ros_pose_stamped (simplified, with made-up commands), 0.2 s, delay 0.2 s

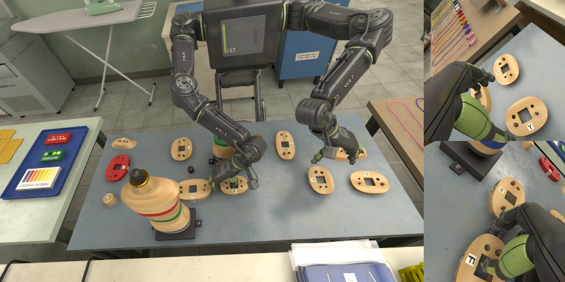R 567 -112 17, -1 2 -100, 5 -100 -3, 33, tips 15 23 124, 24 70 126, 6 70 125, -10 40 66, -21 39 59. L 570 227 153, 0 0 -100, -6 -100 0, 93, tips 15 7 124, 21 -101 126, 4 -101 125, -13 -101 122, -28 -101 104. Base. Camera 917 -83 738, -62 -8 -78, 1 99 -11
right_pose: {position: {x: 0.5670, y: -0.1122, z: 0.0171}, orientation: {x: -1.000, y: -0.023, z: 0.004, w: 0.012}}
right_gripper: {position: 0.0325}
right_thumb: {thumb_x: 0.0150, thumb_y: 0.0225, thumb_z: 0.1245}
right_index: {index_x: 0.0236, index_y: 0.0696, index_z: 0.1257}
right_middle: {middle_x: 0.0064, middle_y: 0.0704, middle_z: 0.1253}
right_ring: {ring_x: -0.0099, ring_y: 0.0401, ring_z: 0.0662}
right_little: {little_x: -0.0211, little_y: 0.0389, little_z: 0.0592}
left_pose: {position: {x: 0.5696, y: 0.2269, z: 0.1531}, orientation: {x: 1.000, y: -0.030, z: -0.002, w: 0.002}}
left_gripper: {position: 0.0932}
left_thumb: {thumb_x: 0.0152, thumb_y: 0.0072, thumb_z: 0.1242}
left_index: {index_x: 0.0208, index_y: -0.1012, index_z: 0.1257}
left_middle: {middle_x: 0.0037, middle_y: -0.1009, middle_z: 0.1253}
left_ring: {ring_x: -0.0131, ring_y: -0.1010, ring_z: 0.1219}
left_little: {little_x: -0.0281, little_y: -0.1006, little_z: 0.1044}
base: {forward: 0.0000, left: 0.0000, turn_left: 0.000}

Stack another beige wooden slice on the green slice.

right_pose: {position: {x: 0.5675, y: -0.1120, z: 0.0291}, orientation: {x: -1.000, y: -0.023, z: 0.004, w: 0.012}}
right_gripper: {position: 0.0137}
right_thumb: {thumb_x: 0.0182, thumb_y: 0.0576, thumb_z: 0.1120}
right_index: {index_x: 0.0217, index_y: 0.0526, index_z: 0.1204}
right_middle: {middle_x: 0.0054, middle_y: 0.0544, middle_z: 0.1190}
right_ring: {ring_x: -0.0099, ring_y: 0.0401, ring_z: 0.0616}
right_little: {little_x: -0.0202, little_y: 0.0389, little_z: 0.0556}
left_pose: {position: {x: 0.5698, y: 0.2270, z: 0.1530}, orientation: {x: 1.000, y: -0.030, z: -0.002, w: 0.002}}
left_gripper: {position: 0.0933}
left_thumb: {thumb_x: 0.0151, thumb_y: 0.0079, thumb_z: 0.1242}
left_index: {index_x: 0.0208, index_y: -0.1011, index_z: 0.1258}
left_middle: {middle_x: 0.0037, middle_y: -0.1007, middle_z: 0.1253}
left_ring: {ring_x: -0.0130, ring_y: -0.1011, ring_z: 0.1219}
left_little: {little_x: -0.0281, little_y: -0.1008, little_z: 0.1044}
base: {forward: 0.0000, left: -0.0001, turn_left: 0.000}
